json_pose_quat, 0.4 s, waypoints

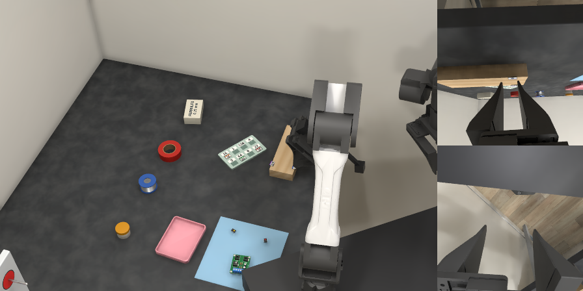R 224 -95 910, -10 -5 -99, 0 100 -5, 75. L 428 188 825, 42 57 -71, -82 57 -3, 23. Camera -657 665 2192, 65 -17 -74, -32 -95 -7
{"right": {"position": [0.224, -0.095, 0.910], "rotation": [0.049, 0.001, -0.999, 0.023], "gripper": 0.075}, "left": {"position": [0.428, 0.188, 0.825], "rotation": [0.345, -0.434, 0.815, 0.166], "gripper": 0.023}}

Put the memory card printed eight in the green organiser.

{"right": {"rotation": [0.050, 0.001, -0.998, 0.024]}, "left": {"position": [0.425, 0.190, 0.816], "rotation": [0.339, -0.431, 0.818, 0.175]}}
